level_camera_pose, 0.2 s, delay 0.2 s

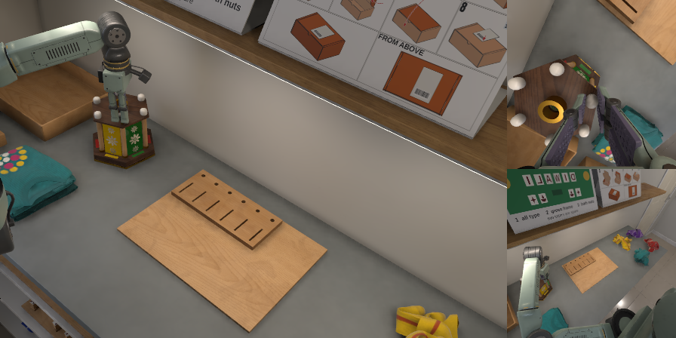R -282 846 1162, 0 100 0, -8 0 -100, 18. Base. Camera 1025, 6 66 75, 100 -9 0
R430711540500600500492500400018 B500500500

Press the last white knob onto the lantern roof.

R430712541500600500493500400008
